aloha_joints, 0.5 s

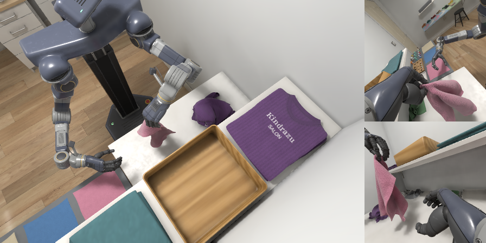R joints 89 30 -68 95 101 -74 -15, 447 -218 205, 2 86 -50, 93 17 31, 55, tips 15 13 124, 21 82 125, 4 83 125, -12 84 122, -27 85 109. L joints 14 85 -37 76 88 -101 -23, 486 10 419, 2 -7 -100, -12 99 -7, 0, tips 12 -50 120, 23 -58 127, 0 -54 126, -12 -48 121, -28 -50 109. Torso joints 571. Base. Camera 848 -98 1286, -30 22 -93, 59 81 0
[0.252, 1.483, -0.654, 1.332, 1.529, -1.770, -0.408, 0.00, 0.012, -0.050, 0.120, 0.023, -0.058, 0.127, 0.000, -0.054, 0.126, -0.012, -0.048, 0.121, -0.028, -0.050, 0.109, 1.553, 0.523, -1.187, 1.655, 1.764, -1.297, -0.262, 0.57, 0.015, 0.013, 0.124, 0.021, 0.082, 0.125, 0.004, 0.083, 0.125, -0.012, 0.084, 0.122, -0.027, 0.085, 0.109, 0.571, 0.000, 0.000, 0.000]

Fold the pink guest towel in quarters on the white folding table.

[0.228, 1.600, -0.723, 1.161, 1.724, -1.826, -0.641, 0.00, 0.021, -0.080, 0.100, 0.019, -0.030, 0.113, 0.004, -0.040, 0.119, -0.012, -0.048, 0.121, -0.028, -0.050, 0.109, 1.624, 0.448, -1.233, 1.660, 1.785, -1.289, -0.142, 0.54, 0.015, 0.014, 0.124, 0.021, 0.080, 0.125, 0.004, 0.081, 0.125, -0.012, 0.082, 0.122, -0.027, 0.083, 0.109, 0.572, 0.000, 0.000, 0.000]
